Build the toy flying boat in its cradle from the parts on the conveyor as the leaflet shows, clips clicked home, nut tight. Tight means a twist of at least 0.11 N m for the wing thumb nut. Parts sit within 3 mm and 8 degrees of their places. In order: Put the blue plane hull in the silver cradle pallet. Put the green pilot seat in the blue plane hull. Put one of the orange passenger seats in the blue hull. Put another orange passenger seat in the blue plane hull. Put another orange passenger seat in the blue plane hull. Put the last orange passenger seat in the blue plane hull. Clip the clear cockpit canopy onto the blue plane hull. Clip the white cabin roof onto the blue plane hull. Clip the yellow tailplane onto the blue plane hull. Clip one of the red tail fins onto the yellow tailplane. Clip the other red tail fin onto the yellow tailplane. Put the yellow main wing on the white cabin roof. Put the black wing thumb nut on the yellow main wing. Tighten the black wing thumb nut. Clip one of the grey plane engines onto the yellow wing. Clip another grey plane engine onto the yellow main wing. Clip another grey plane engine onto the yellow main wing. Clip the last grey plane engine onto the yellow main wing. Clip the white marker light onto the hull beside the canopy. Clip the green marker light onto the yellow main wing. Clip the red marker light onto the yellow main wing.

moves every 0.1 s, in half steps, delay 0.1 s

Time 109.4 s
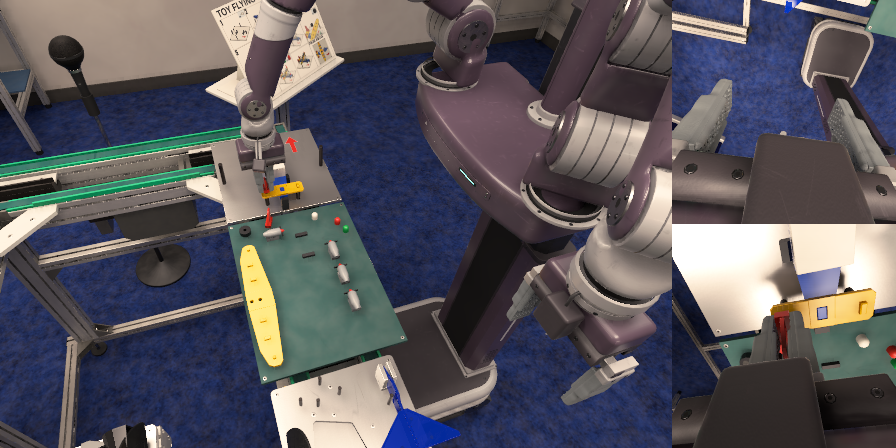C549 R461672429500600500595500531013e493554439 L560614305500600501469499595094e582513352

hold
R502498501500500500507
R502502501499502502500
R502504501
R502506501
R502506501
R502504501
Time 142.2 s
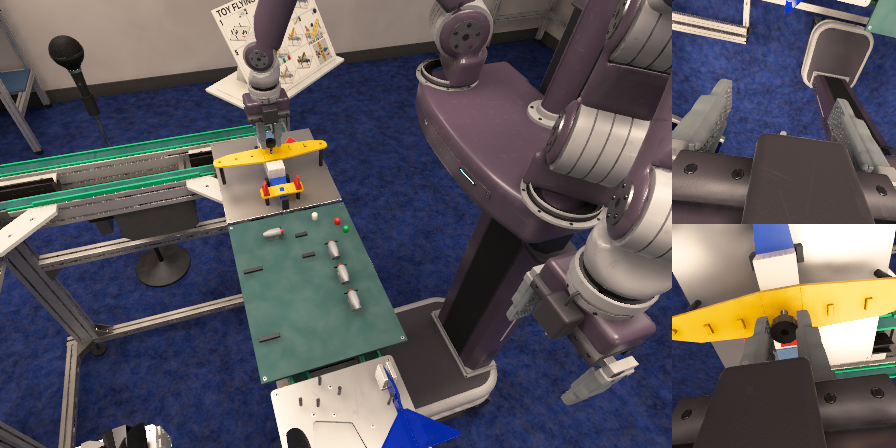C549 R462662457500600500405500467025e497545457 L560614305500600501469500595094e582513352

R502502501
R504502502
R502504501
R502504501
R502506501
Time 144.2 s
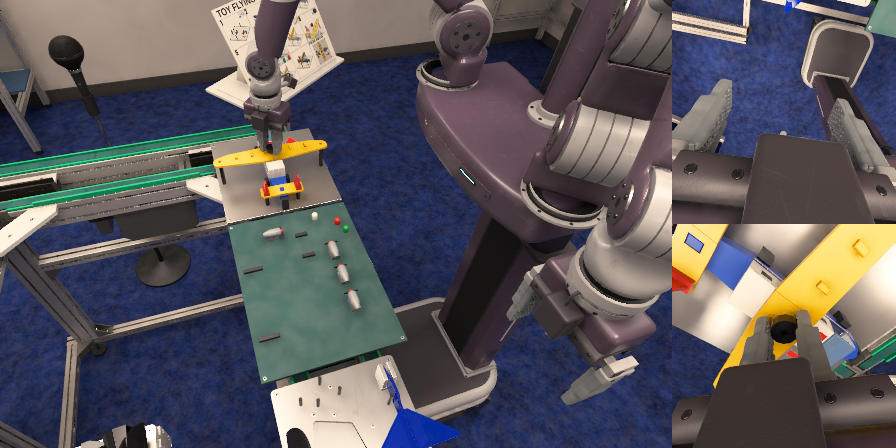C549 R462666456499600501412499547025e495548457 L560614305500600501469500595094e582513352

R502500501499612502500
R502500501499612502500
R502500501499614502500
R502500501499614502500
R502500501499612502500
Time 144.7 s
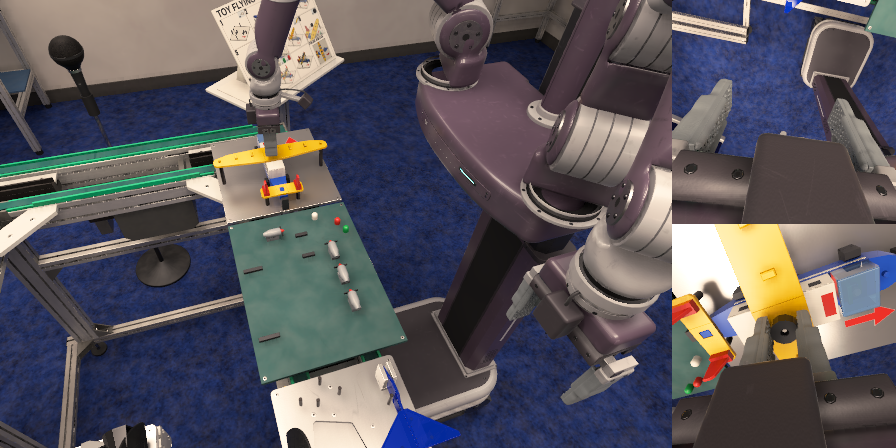C549 R462666457499600501495499600025e496548457 L560614305500600501469500595094e582513352

R502500501499612502500
R502500501499612502500
R502500501499612502500
R502500501499612502500
R502500501499614502500e494498499 Le500502500
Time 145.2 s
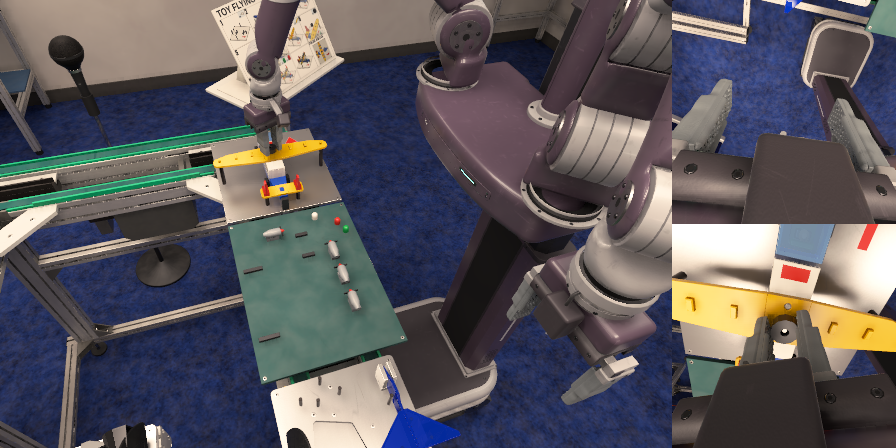C549 R462666457499600501582500557025e496548457 L560614305500600501469500595094e582513352

R502500501499614502500
R502500501499612502500
R502500501498612504500
R502500501498612504500
R502500501499612502500
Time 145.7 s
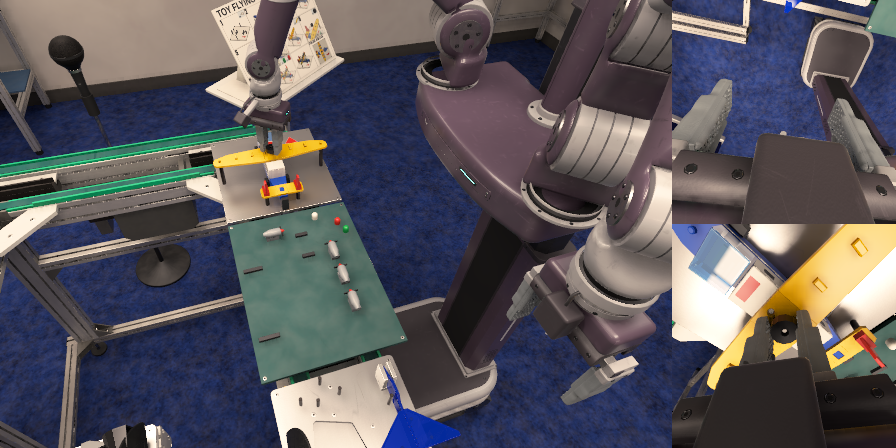C549 R462666457499600501591501459025e495548457 L560614305500600501469499595094e582513352

R500500500499606502500
R500500500501568503500
hold
R502500501500504500500
hold
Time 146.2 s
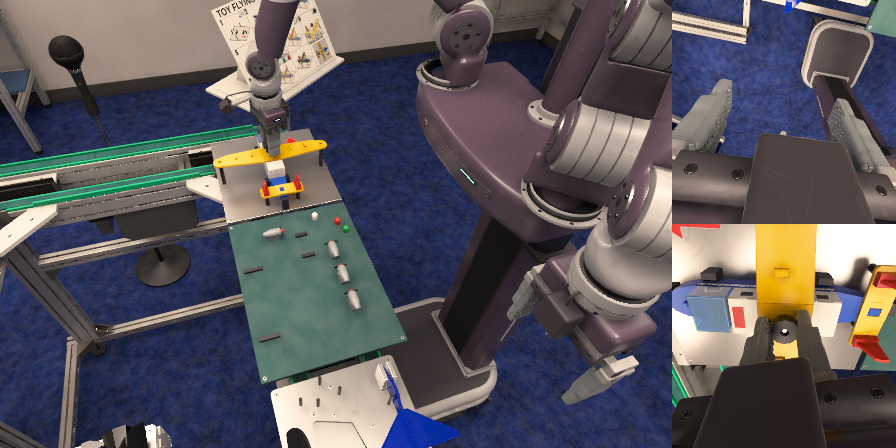C549 R462666457499600501552501414025e495548457 L560614305500600501469500595094e582513352

hold
R502500501500498500514
R502500501500498500510
hold
hold
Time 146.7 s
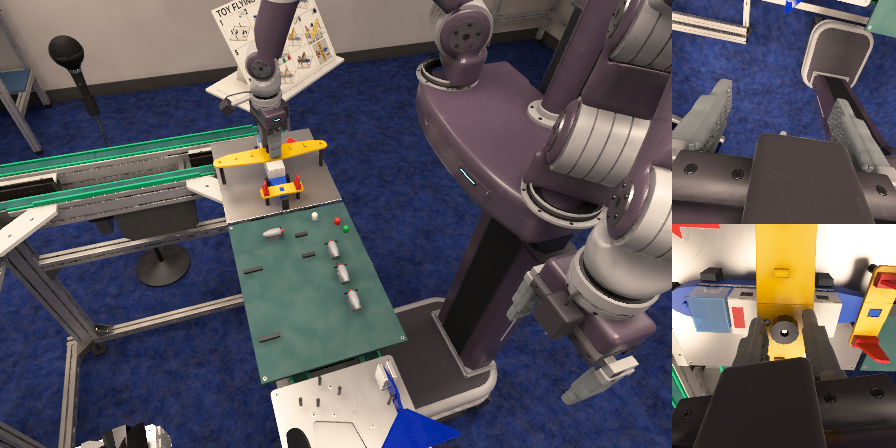C549 R462667457500600501552501415035e495548457 L560614305500600501469500595094e582513352

R502498501500494500500
R502498501500456500500
R502498501500414500500
R502498501500394500500
R502498501500390500500
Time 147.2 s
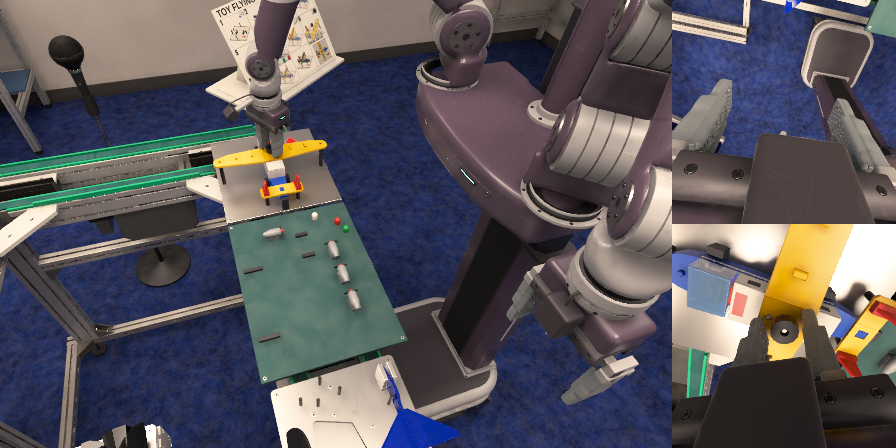C549 R462667457499600501587501451035e495548457 L560614305500600501469500595094e582513352

R502498501500390500500
R502498501500388500500
R502498501500388500500
R502498501500390500500
R502498501501390498500
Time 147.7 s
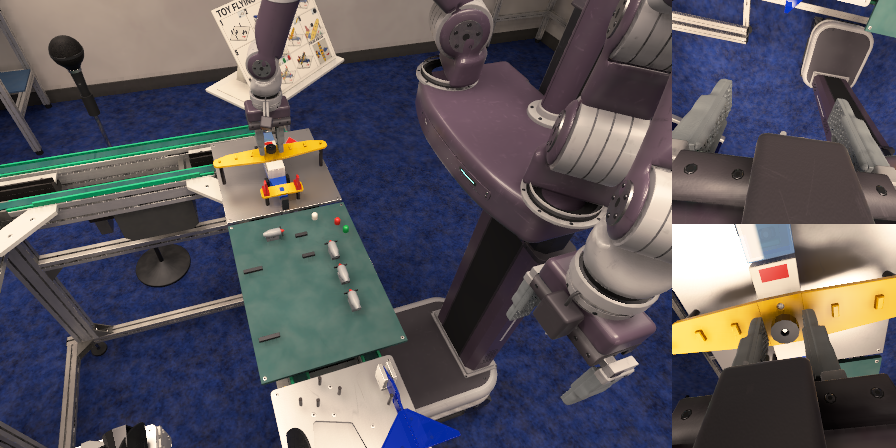C549 R462667456498600500588501547035e495548457 L560614305500600501469500595094e582513352

R504498502501390498500
R502500501500390500500
R502500501500390500500
R502498501500388500500
R504498502501388498500
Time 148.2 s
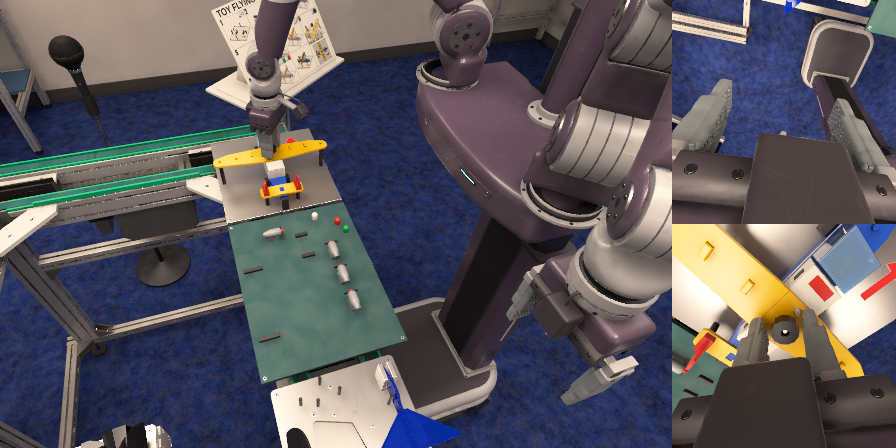C549 R462667456499600500517500598035e495548457 L560614305500600501469500595094e582513352

R504498502503390499500
R502498501502390501500
R502498501500390500500
R502498501500390500500
R502498501500388500500
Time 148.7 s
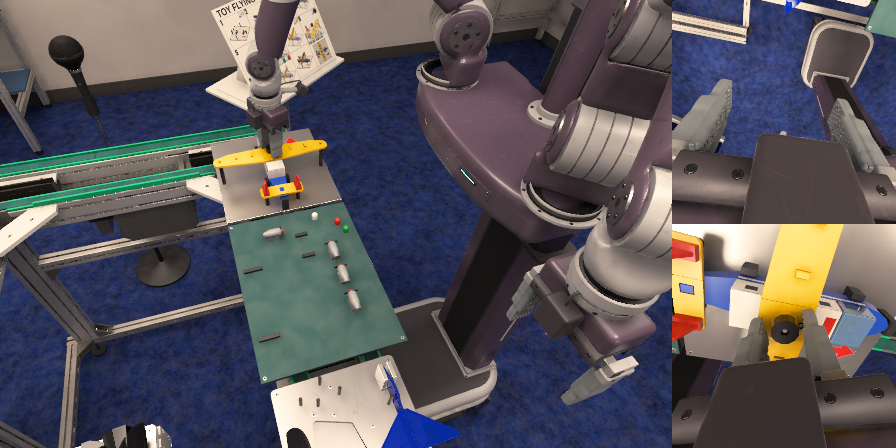C549 R462667456499600500426499567035e495548457 L560614305500600501469499595094e582513352

R502498501501388498500
R502498501501390498500
R502498501500390500500
R504498502500390500500
R504498502502390501500
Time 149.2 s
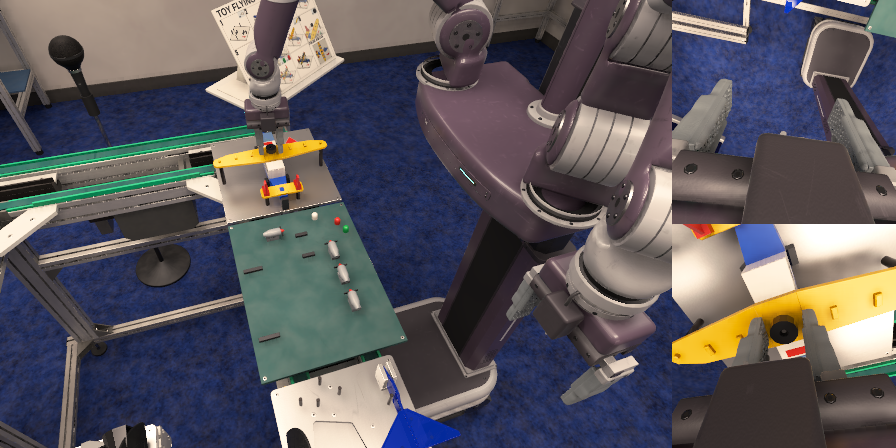C549 R462667456500600500404500473035e495548457 L560614305500600501469500595094e582513352

R502498501500390500500
R502498501500396500500
R501498503500434500500
R501496503500474500500
hold
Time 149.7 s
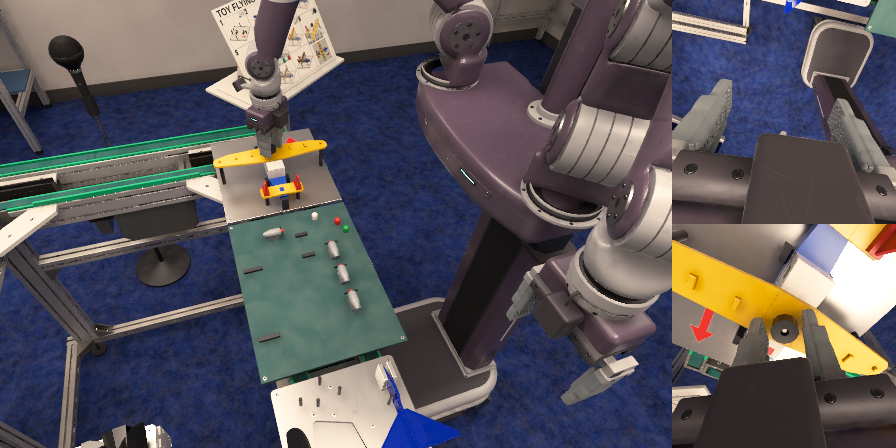C549 R462666457499600501452500412035e495548457 L560614305500600501469500595094e582513352

hold
R502498501500502500485
hold
hold
hold
R502498501500506500495
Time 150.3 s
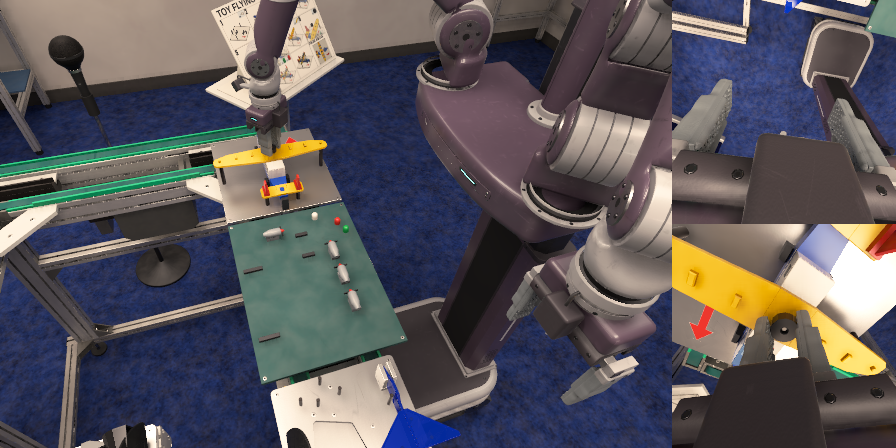C549 R462666457500600501452500412025e495548457 L560614305500600501469500595094e582513352

R502498501499544502500
R502498501499586502500
R502500501499606502500
R502500501500610500500
R502500501499610502500
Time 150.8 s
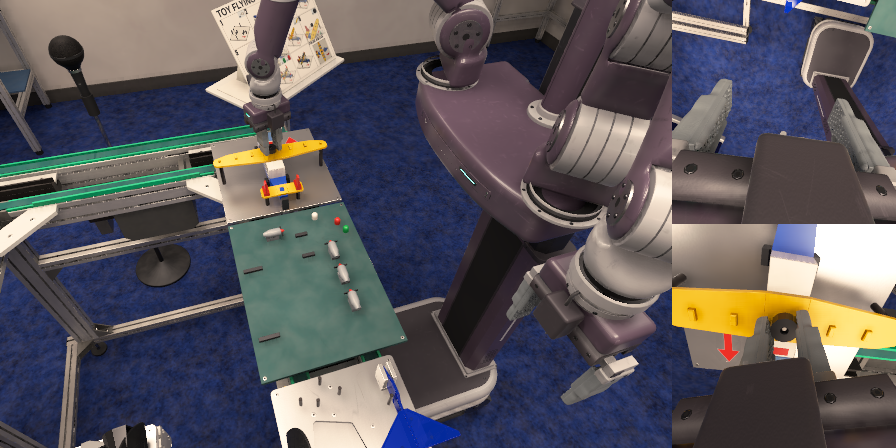C549 R462666457499600501415500447025e495548457 L560614305500600501469500595094e582513352

R502500501499612502500
R502500501499612502500
R500500500499610502500
R500500500499610502500
R500500500499610502500
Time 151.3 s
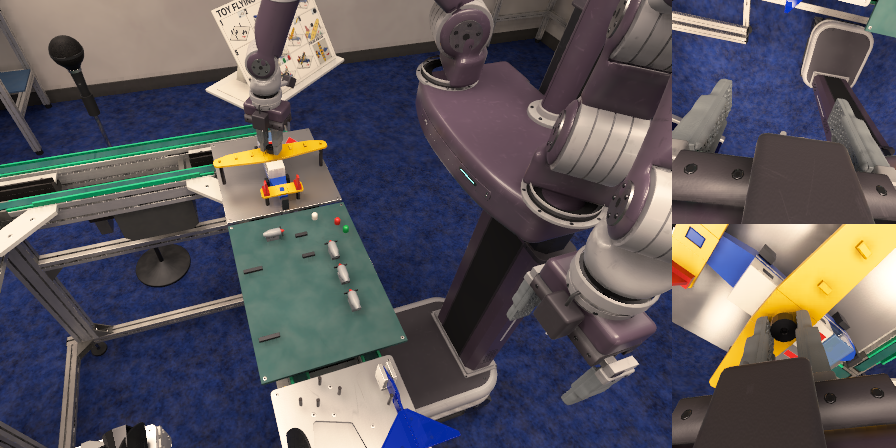C549 R462666457500600501410499543025e496548457 L560614305500600501469499595094e582513352

R500500500499610502500
R500500500499612502500
R500500500499612502500
R500500500499610502500
R499500502499610502500
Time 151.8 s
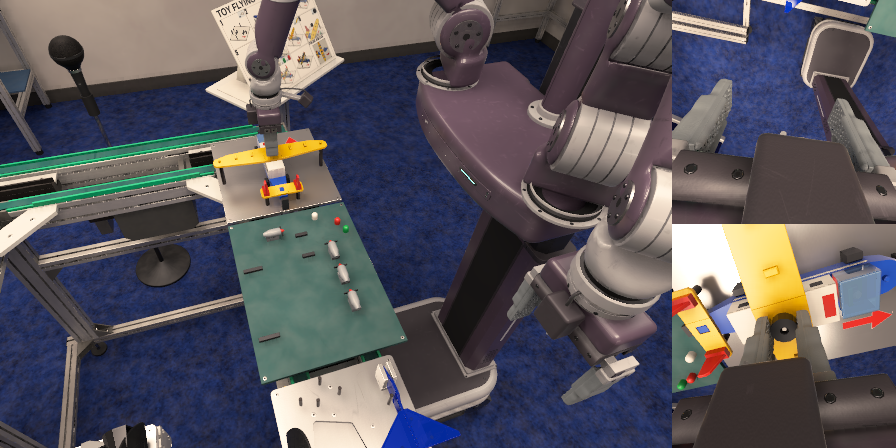C549 R462666457499600500489500599025e496548457 L560614305500600501469499595094e582513352

R499500502499610502500
R499500502499612502500
R499500502501612503500
R501500503501610503500
R501500503499610502500
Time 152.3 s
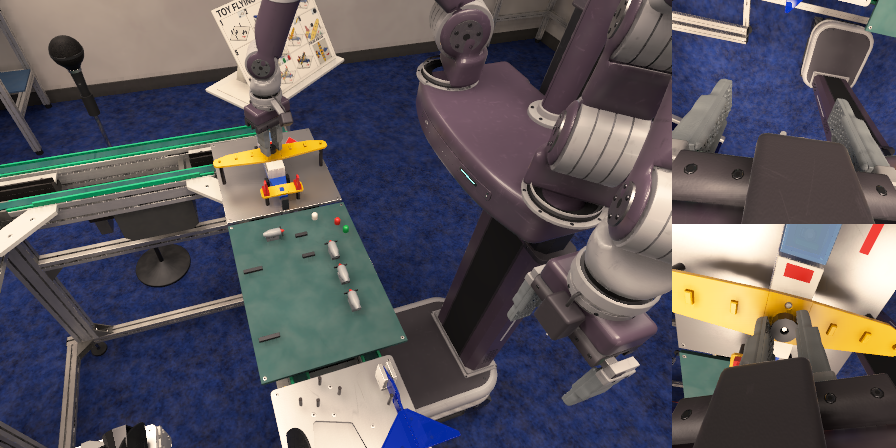C549 R462666456499600501578500562025e496548457 L560614305500600501469499595094e582513352

R501500503499610502500
R501500503499610502500
R501500503499612502500
R501500503501612503500
R501500503501610503500
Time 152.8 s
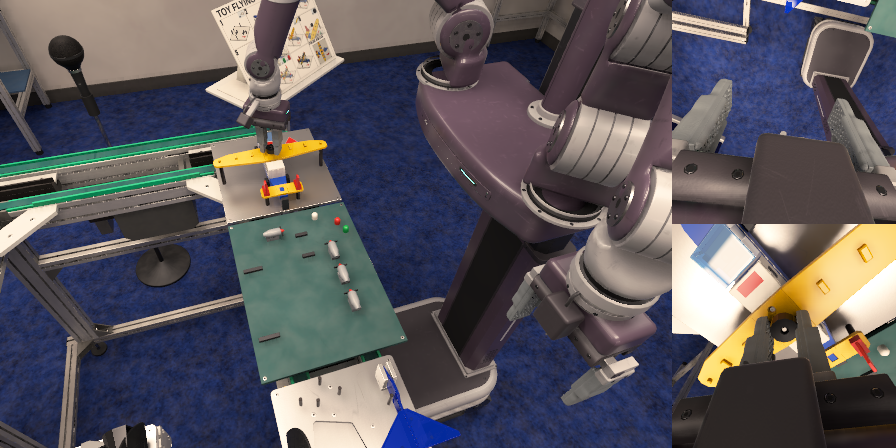C549 R462666456500600501595500468025e496548457 L560614305500600501469499595094e582513352

R501500503501602503500
R501500503501566503500
R503500503501526503500
hold
hold
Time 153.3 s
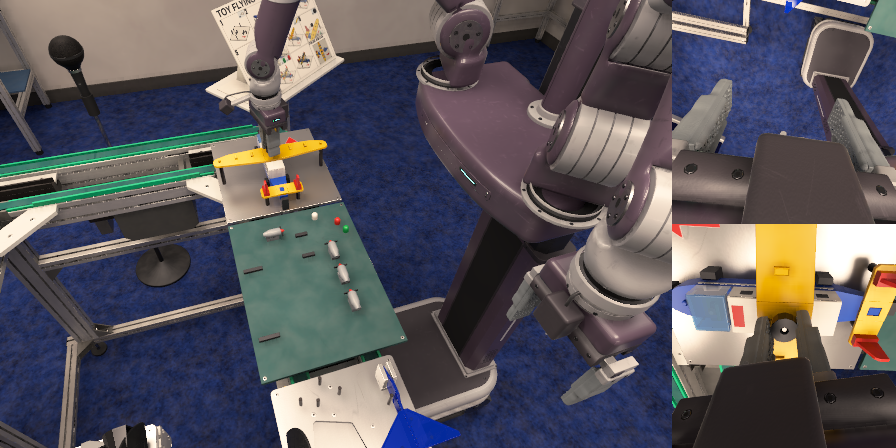C549 R462666456499600501552501414025e496548457 L560614305500600501469499595094e582513352

R501500503500500500515
R501500503500500500510
hold
hold
R503498499502492501500
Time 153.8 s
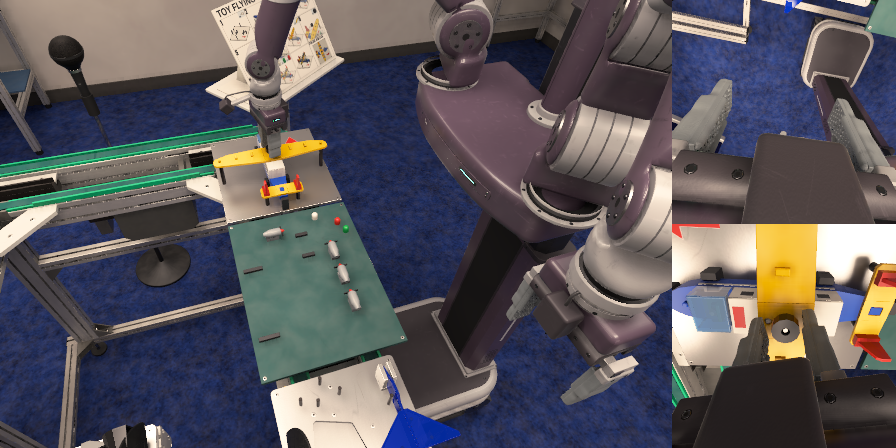C549 R462667457499600500551501414035e496548457 L560614305500600501469500595094e582513352

R503498499502454501500
R504498502500414500500
R504498502501394498500e493496501 Le500502500
R502498501501390498500
R502498501500390500500
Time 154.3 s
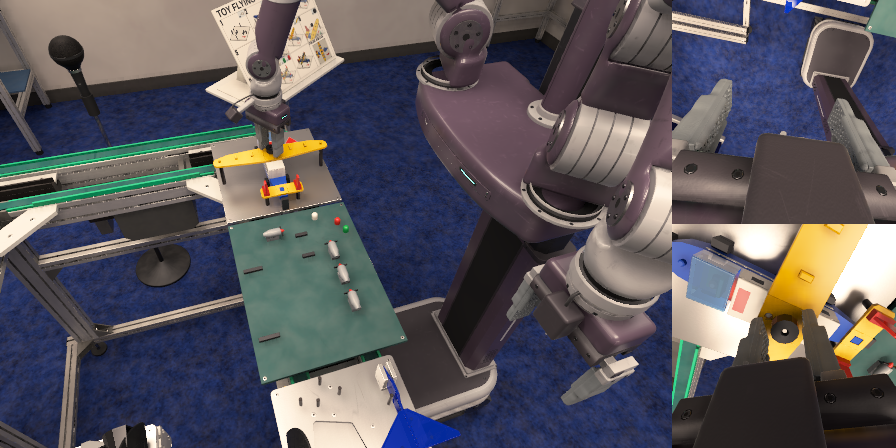C549 R462667457499600501587501451035e496548457 L560614305500600501469499595094e582513352

R502498501500390500500
R502498501500390500500
R502498501501388498500
R502498501501388498500
R502500501501390498500
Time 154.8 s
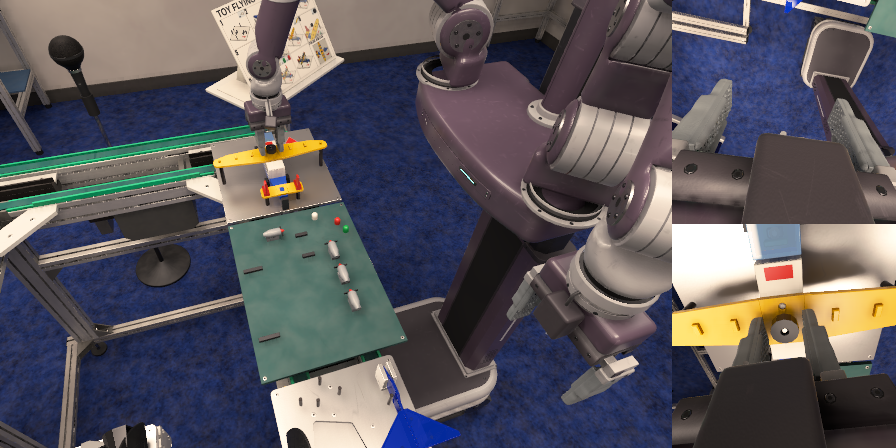C549 R462667457499600501588501547035e495547457 L560614305500600501469500595094e582513352

R502500501500390500500
R502498501500390500500
R504498502501390498500
R504498502501388498500
R502498501500388500500
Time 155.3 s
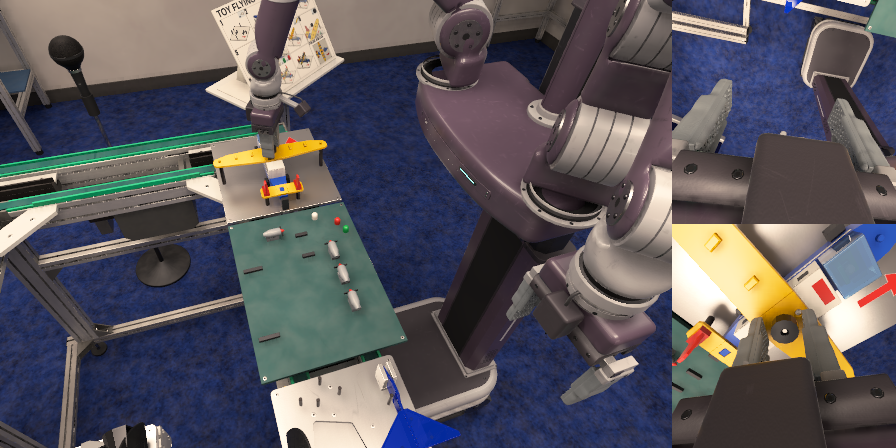C549 R462667457499600500508500600035e495548457 L560614305500600501469500595094e582513352

R502498501500390500500
R502498501500390500500
R502498501500390500500
R502498501502390501500
R502498501502388501500
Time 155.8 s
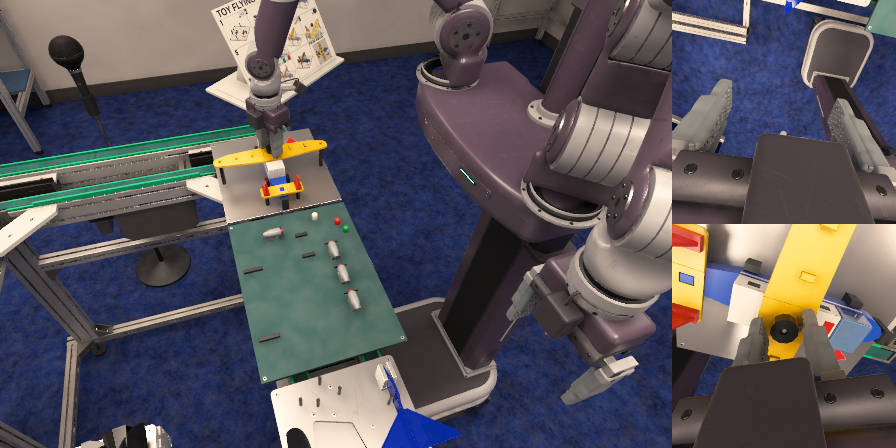C549 R462667457499600500420499560035e495548457 L560614305500600501469500595094e582513352

R502498501501388498500
R502500501501390498500
R502500501500390500500
R504498502500390500500
R503498503500390500500
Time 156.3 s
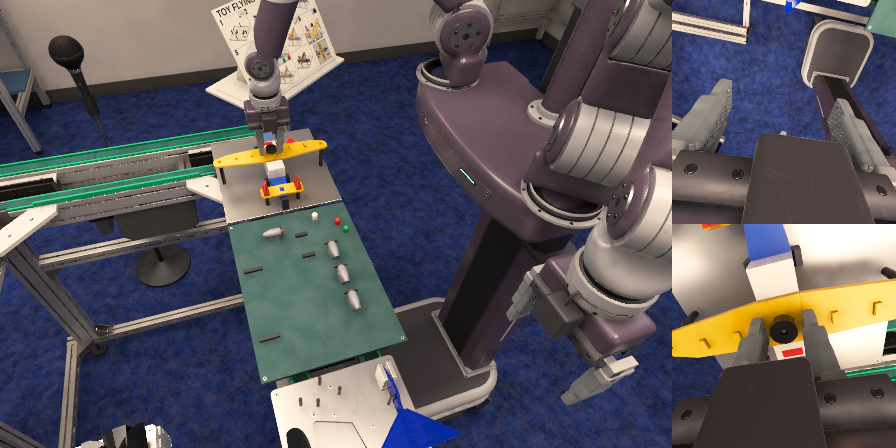C549 R462667456500600500411500455035e495548457 L560614305500600501469500595094e582513352

R502498501500396500500
R502498501500434500500
R502498501500474500500
hold
hold
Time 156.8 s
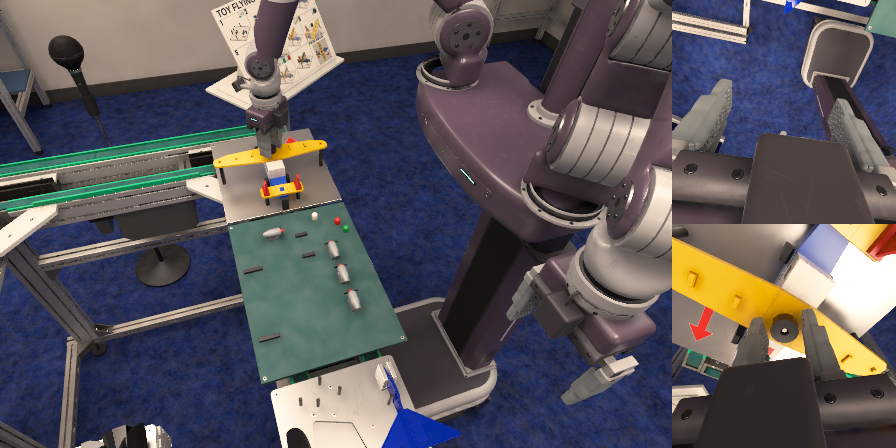C549 R462667457500600501452500412035e495548457 L560614305500600501469500595094e582513352

R502498501500502500485
hold
hold
hold
R502498501499508502500
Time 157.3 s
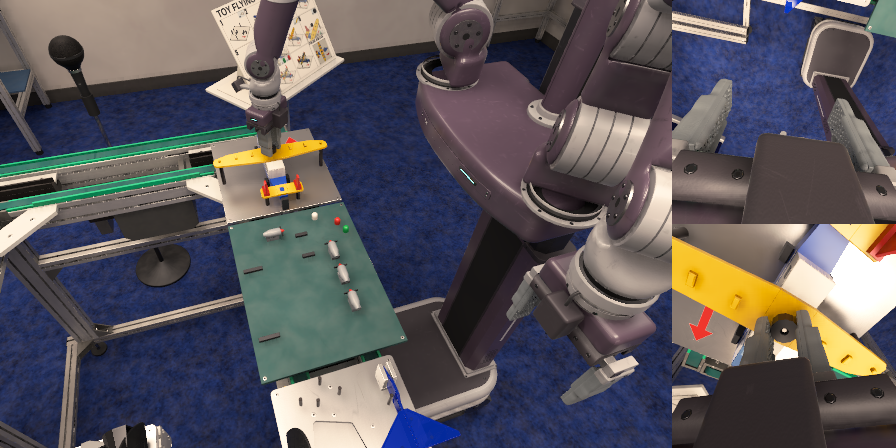C549 R462667457500600501452500412025e495548457 L560614305500600501469500595094e582513352

R502498501499544502500
R502498501499586502500
R502498501500606500500
R502498501500610500500
R502498501499610502500
